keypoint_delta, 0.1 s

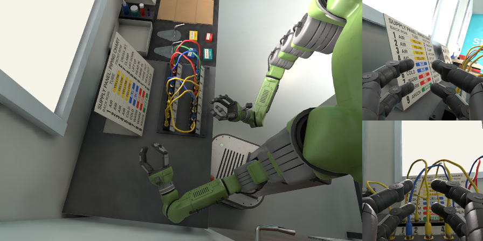R 175 851 432, -87 -48 5, 4 2 100, 22, tips 19 -19 147, 18 19 146, -18 19 147, -18 -19 147. L -97 839 234, -40 -22 89, 91 -21 36, 23, tips 18 19 146, 18 -19 147, -18 -19 147, -18 19 146. Base. Camera 1776, 3 92 39, 100 -3 0

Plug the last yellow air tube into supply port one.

R504504503506491495506492504t500499499i500500500m500500500r500500500 L506503494491494497485498490i500500500m500500500r500500500 B500500500
